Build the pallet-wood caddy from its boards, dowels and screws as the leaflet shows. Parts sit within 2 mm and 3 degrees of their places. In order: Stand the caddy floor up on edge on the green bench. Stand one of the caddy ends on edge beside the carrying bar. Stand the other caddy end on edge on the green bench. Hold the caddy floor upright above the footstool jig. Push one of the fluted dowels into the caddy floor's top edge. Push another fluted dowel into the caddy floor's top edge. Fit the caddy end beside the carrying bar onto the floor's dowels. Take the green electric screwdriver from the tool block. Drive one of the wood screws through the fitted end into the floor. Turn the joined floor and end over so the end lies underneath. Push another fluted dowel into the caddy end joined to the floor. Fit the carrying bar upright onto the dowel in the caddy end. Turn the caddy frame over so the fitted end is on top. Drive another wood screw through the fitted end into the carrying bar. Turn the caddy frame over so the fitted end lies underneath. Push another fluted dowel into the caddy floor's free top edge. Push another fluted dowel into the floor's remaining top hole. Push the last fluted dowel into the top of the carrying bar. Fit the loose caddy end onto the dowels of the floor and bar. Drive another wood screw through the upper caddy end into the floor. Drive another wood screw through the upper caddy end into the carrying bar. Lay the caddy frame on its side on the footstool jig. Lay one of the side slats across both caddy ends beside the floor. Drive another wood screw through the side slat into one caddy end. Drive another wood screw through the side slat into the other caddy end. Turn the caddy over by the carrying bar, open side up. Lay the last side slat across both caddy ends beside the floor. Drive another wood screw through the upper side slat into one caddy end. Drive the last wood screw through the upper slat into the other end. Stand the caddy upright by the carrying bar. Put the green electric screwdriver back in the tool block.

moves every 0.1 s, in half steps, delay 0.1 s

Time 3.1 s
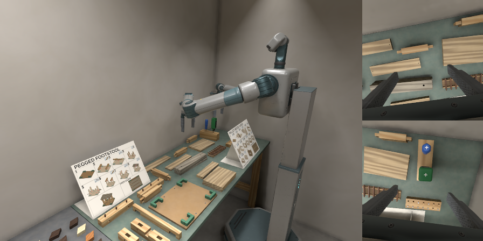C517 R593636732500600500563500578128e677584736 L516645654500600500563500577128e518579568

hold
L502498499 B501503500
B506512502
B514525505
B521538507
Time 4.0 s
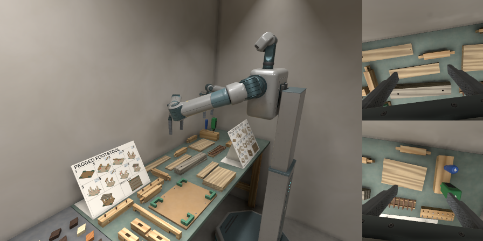C517 R560636717501600500560500580128e644584724 L486646637501600500561500580128e492579552

B516529505
B508514503
hold
hold
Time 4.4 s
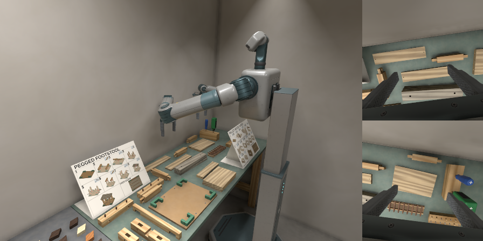C517 R551636713501600500560499580128e636584721 L478645632501600500560500580128e484579547

hold
hold
hold
hold
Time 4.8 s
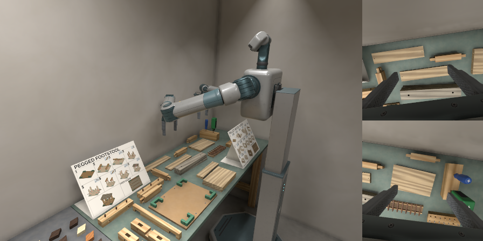C517 R552636714500600500560500580128e635584721 L479645632500600500560500580128e485579547

hold
R504498499
hold
hold
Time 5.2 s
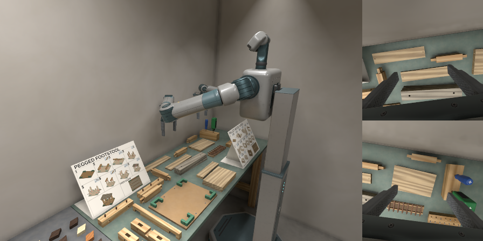C517 R552636713500600500560500580128e635584721 L478645632500600500560500580128e484579547

hold
hold
R505502496500504500460 L506502501500506500460
R512508499500510500460 L515504503500512500460
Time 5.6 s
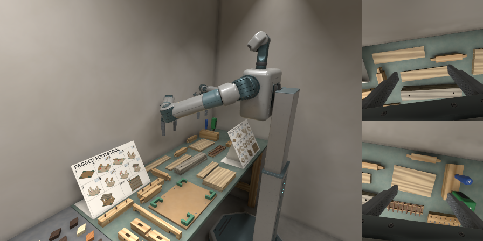C517 R552636714500600500560500580110e635584721 L479645632500600500560500580119e484579547

R522520499500522500460 L527510509501522502460
R530530500498530501460 L535514513503532500460
R534536499498536501460 L543520517503540500460
R537540499497540500460 L545522519503542500460
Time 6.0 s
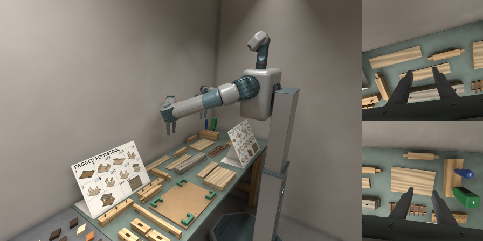C517 R556641714500600499572501569031e640587720 L484648635500600501573499568040e485581549

R539540498497540500469 L547524519501544502460
R539540498497542500500 L547522519503544500500
R539540498498540501500 L547522519503544500500
R538540501500540500500 L547522519502544499500
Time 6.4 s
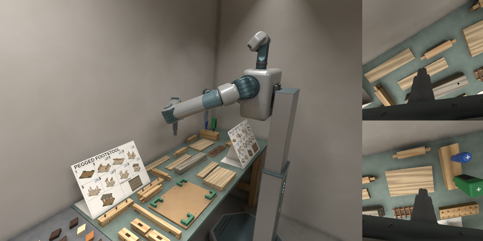C517 R563649714500600498587501550000e647592719 L492652639500600502588499547000e487583552

R537540499498540501500 L547522519503544500500
R536540498497542500500 L547522519503544500500
R539542498497542500500 L546524518501544502500
R536540498497542500500 L547522519501542502500
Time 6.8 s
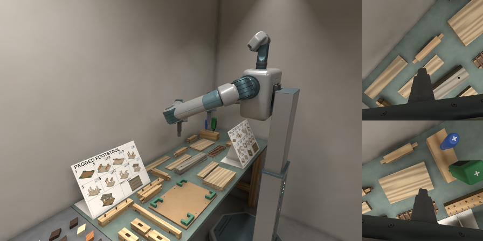C517 R569656714499600497596502527000e655595717 L500656642500600503598499521000e489585556

R537540499498540501500 L549522521502544499500
R537540499498540501500 L547522519502544499500e511504527
R539540498500540500500 L547522519503544500500
R538540497499540498500 L546522518503544500500
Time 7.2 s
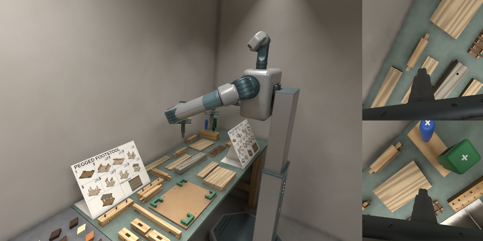C517 R575663715498600496600502502000e662598715 L508661646501600503600499495000e491586561

R538540497497540500500 L546522518503544500500
R537540499497542500500 L546524518503544500500
R537540499498542501500e536508488 L547524519503542500500
R537542499498540501500 L547522519503542500500
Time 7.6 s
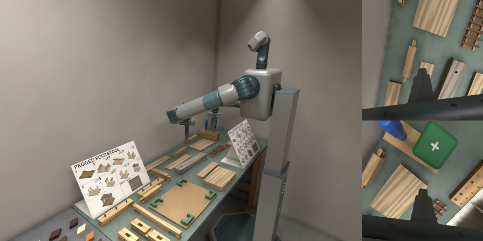C517 R582671715497600495597502477000e669601713 L516665650502600504595500469000e493588565

R532544499500534500500 L547522519503544500500
R526548498500528500500 L546522518503544500500
R518552497500520500500 L547522519503544500500
R510556497 L546522518503544500500
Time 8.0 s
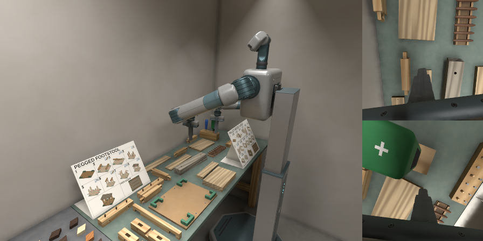C517 R586678715496600495592502461000e673602711 L523669653503600505585500448000e496589569

R505548496 L547522519503544500500
R500534497 L546522518503544500500
R500518497500500500500 L547522519503544500500
L546524518503542500500
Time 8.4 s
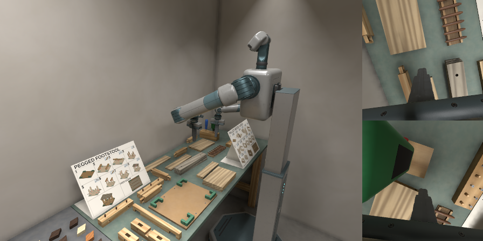C517 R587687715496600495591502458000e673606708 L532674658504600505566502425000e500591575

L542528516500538500500
L534536512500532500500
L523544507502520499500
L512552503503510500500e521520511
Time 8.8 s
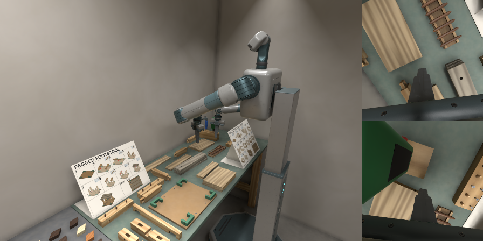C517 R587687715496600495591502458000e674606708 L539680661505600505549502413000e505593580

L504546499
L502534499501502502500
L500520497
hold
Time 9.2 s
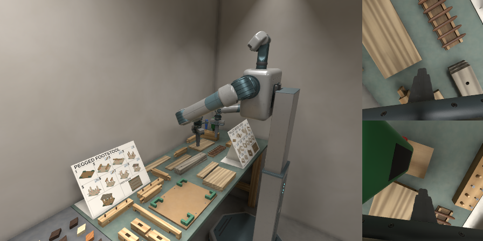C517 R587687715496600495591502458000e673606708 L539687661505600505548502412000e507596581

hold
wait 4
L499496496
hold
hold
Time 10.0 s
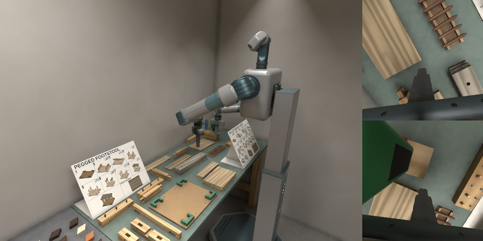C517 R587687715496600495591502458000e673606708 L539687661505600505548502412000e507596581

L500498497
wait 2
Re494492509
R499498498e493476520
R499496498e490464530
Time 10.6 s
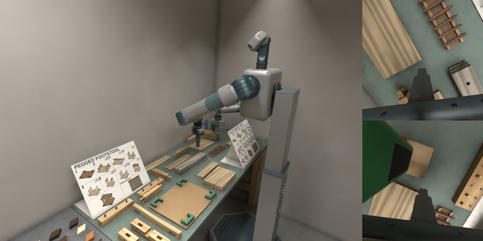C517 R587687715496600495591502458000e673604709 L539687661505600505548502412000e507596581

Re487456532
Re487456532
Re486456531
Re485458529
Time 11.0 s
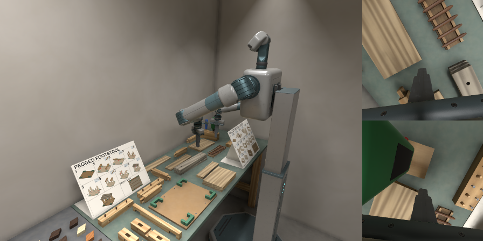C517 R587687715496600495591502458000e672599713 L539687661505600505548502412000e507596581

Re484462525
hold
hold
hold
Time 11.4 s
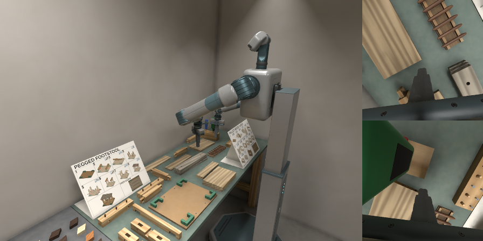C517 R587687715496600495591502458000e670592718 L539687661505600505548502412000e507596581

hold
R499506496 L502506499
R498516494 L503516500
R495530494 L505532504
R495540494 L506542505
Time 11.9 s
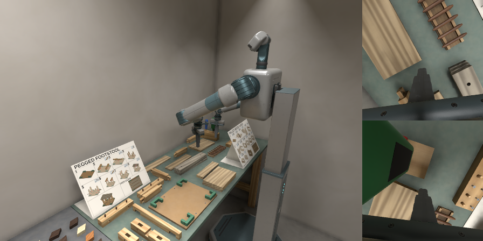C517 R587688715496600495591502458000e670592718 L539688661505600505548502412000e507597581

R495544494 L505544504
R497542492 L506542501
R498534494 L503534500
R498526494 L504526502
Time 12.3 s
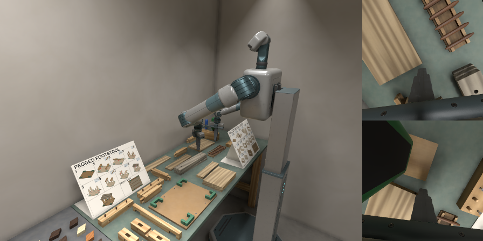C517 R586697714496600495591501458000e667597715 L540697662505600505548502412000e512601582

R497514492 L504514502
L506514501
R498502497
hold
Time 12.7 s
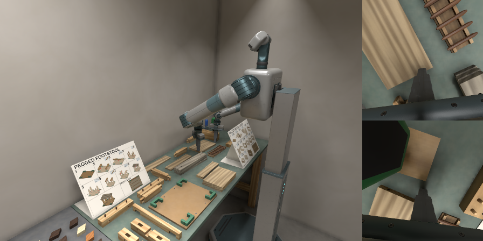C517 R585699713496600495591502458000e666598714 L540698662504600505548502412000e513601583

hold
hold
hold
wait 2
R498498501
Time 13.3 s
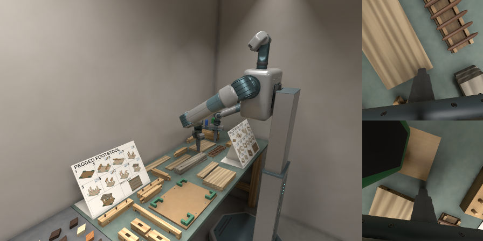C517 R585699713496600495591502458000e666599714 L540698663504600505548502412000e513601583

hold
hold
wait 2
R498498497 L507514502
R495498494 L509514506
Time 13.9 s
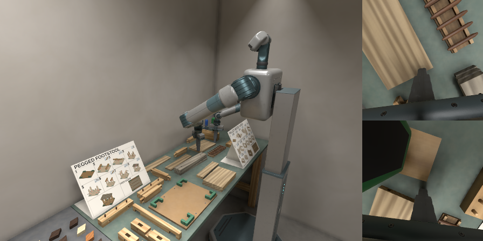C517 R585699713496600495591502458000e666599714 L540698663504600505548502412000e513601583

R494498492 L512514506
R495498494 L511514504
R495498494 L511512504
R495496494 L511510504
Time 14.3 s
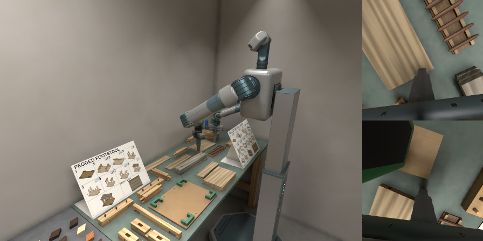C517 R584699712496600495591502458000e665599714 L541698664504600504548502412000e514601585

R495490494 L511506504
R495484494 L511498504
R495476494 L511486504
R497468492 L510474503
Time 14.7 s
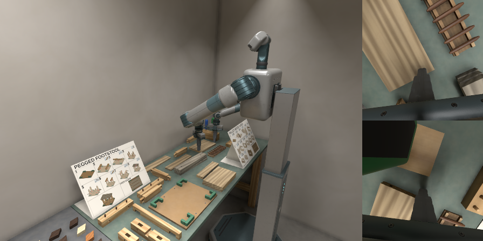C517 R583697711496600495591502458000e665599714 L542697665504600505548502412000e514601585

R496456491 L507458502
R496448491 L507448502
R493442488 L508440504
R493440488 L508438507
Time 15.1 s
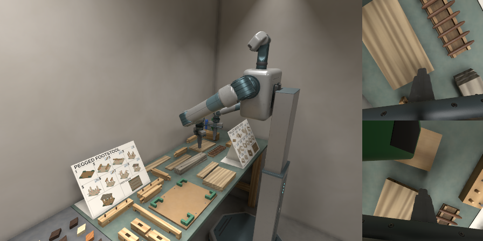C517 R583689710496600495591502458000e666596716 L543689666505600505548503412000e512598585

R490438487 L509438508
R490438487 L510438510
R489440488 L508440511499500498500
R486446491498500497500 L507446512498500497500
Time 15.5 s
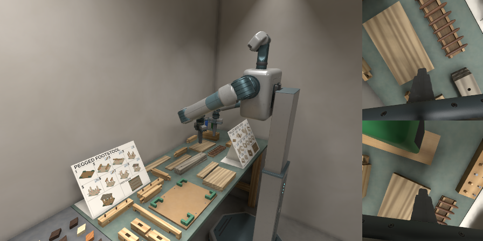C517 R581679708496600495591502458000e666593718 L545679668505600505548502412000e510594587

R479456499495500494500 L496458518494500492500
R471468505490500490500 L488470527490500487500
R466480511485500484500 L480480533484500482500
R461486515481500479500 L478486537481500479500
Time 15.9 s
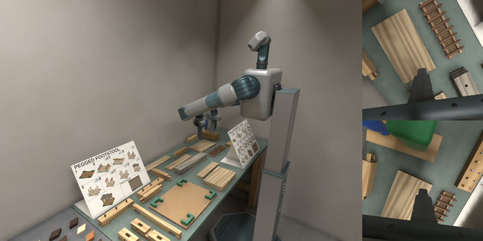C517 R576673709501599490591495458000e659592719 L543673672511599500548494412000e512590592

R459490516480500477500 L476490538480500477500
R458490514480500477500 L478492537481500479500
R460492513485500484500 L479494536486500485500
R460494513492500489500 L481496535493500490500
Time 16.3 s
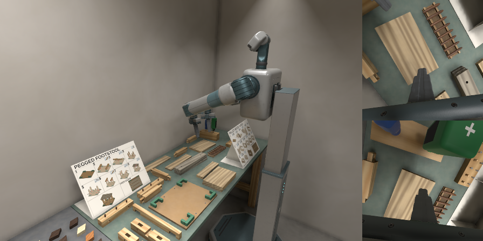C517 R570672712513597479589479459000e647592719 L539672679523597489546479414000e519587601

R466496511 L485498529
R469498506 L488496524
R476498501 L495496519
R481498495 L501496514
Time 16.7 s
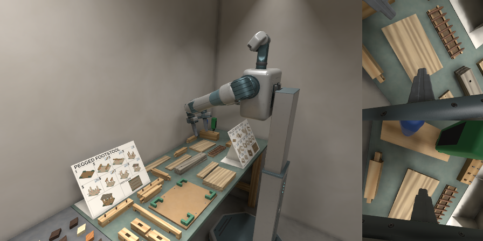C517 R564672714516596477588475460000e636592717 L537672685526596487545476414000e528584611

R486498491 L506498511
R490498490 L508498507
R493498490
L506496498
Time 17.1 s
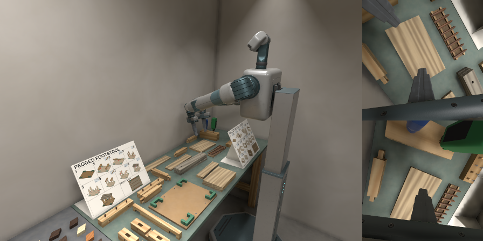C517 R561672713516596477588475460000e633593716 L538672688526596487545476414000e534582615

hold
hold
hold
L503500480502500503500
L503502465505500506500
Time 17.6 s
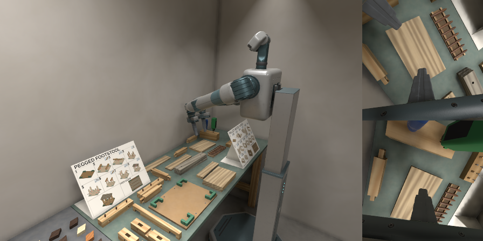C517 R561672713516596477588475460000e633593716 L538672688526596487545476414000e534582615

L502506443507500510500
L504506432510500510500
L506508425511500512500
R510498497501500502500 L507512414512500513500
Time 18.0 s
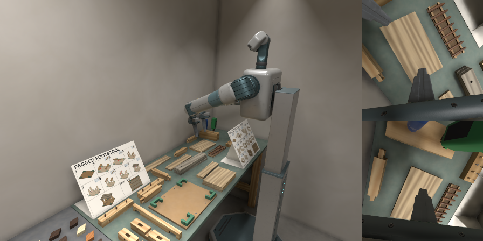C517 R561672713516596477588475460000e633593716 L538673681520597491546482413000e521587603

R522502496504500505500 L510512402515500516500
R544506492507500510500 L510518394516500518500e430522395
R568510486512500513500 L511524399517500515500
R587514482516500518500 L509536420511502512500
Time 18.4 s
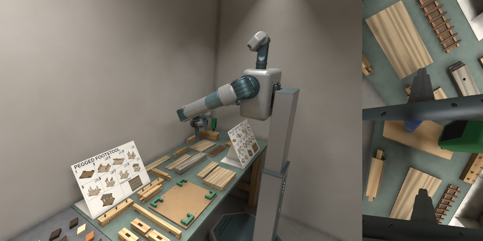C517 R565673712513597480589480459000e643593718 L539676663509600501548497412000e505593581

R600516479519500521500 L507548450508502507500
R598520480517500519500 L503550475
R588526483516500518500 L502544489
R565536486511500514500 L499526496
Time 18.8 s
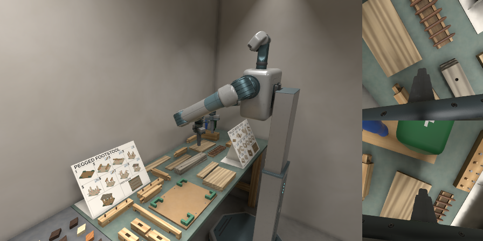C517 R582676709501600491591495458000e666592718 L540684654505600506547503412000e504598574

R540548490507500510500 L498514497
R518550494
R506544495
R503528498
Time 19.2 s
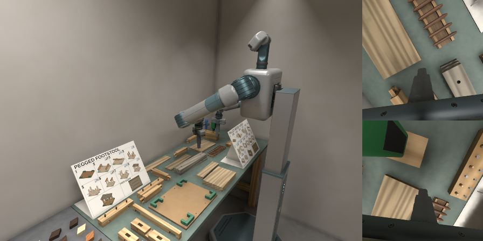C517 R588684708496600495591502458000e673594716 L540687654505600505547503412000e505598574

hold
R502502499
hold
hold
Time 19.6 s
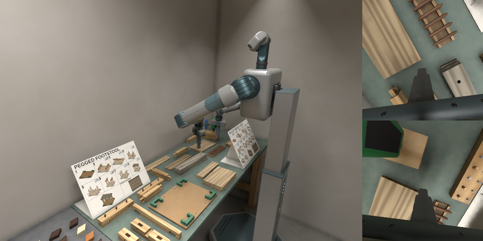C517 R589687708496600495591502458000e673595716 L540687654505600505547503412000e505598574

hold
hold
hold
R499498496
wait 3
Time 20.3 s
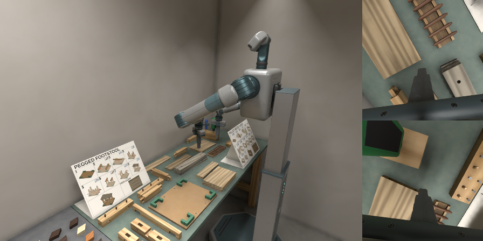C517 R588687708496600495591502458000e673595716 L540687654505600505547503412000e505598574

R500504497 L503506500
R499514496 L504516502
R498530494e485512497 L505530504
R497542492 L505540506498498501500
R495544494 L505544504
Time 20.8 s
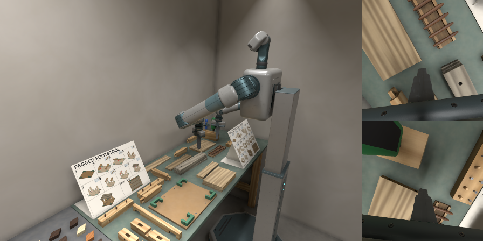C517 R588689708496600495591502458000e672596715 L541690655505600505547502412000e506600575

R498542494 L504542502
R498534494 L503536500
R497526492 L504526502
R497514492 L507516502
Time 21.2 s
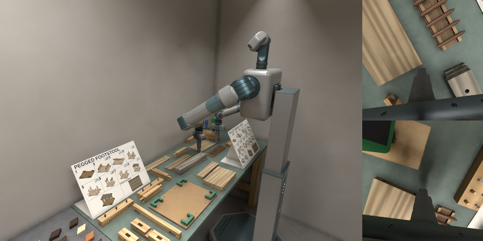C517 R587698707496600495591502458000e669600713 L541698656504600504548502412000e511604577

R497506492
hold
L502498499
hold
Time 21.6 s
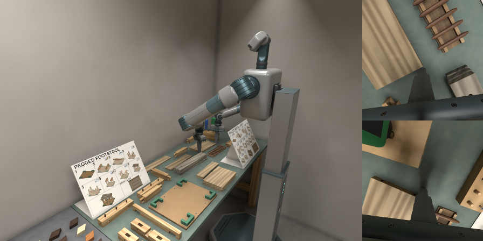C517 R587699706496600495591502458000e669601713 L542699656504600504548502412000e511604577

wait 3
R496498495 L503498500
R493498490 L506498505
R490498487 L509498508
R489498486 L510498510
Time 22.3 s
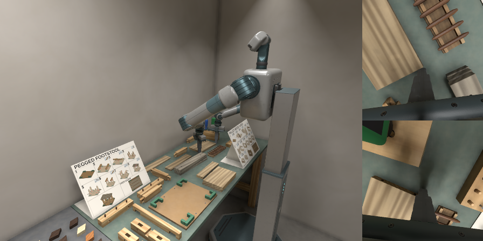C517 R587699706496600495591501458000e669601713 L542699657504600504548502412000e512604578

R489496486500500500500 L510498510
R490496487 L509496508
R490490487 L510490507
R490482487 L509482506
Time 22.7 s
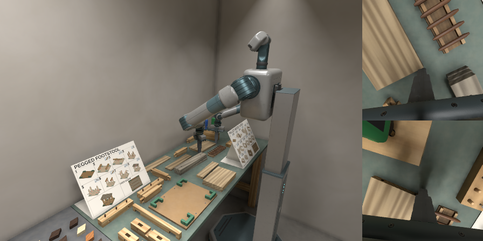C517 R587699706498600497590501457000e667601713 L542699657503600503548501412000e512604579

R490472487 L510472507
R492464486 L512462506
R492456486 L512454506
R492448486 L512446506
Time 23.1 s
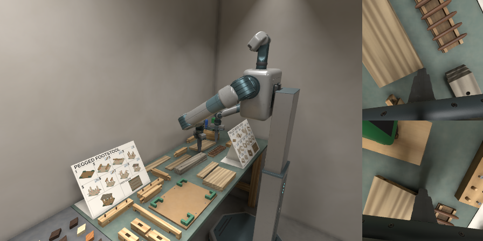C517 R586694706498600497590501457000e668599714 L542695657503600503548501412000e510602579

R490440487 L510438507505502496500
R490436487 L510434507
R490434487 L512432506
R492434486 L510432507
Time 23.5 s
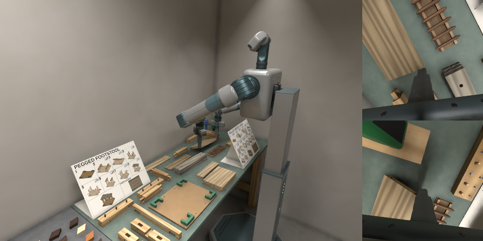C517 R586684706498600497590501457000e670595716 L542685657503600503548501412000e507598579

R490438487 L509434508
R487442490494498502500 L506440511501502494500
R480452497490498497500 L499452518497502490500
R472464506487498492500 L491464524493500485500
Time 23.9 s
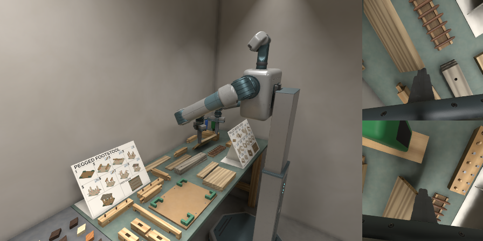C517 R586676706498600496590500457000e670592718 L541676658504600502548500412000e505595579

R464476512482500486500 L483476531490500480500
R461482517478500484500 L478480534486500475500
R458486517475500481500 L477486535483502475500
R458490517477498483500 L477488535483502475500
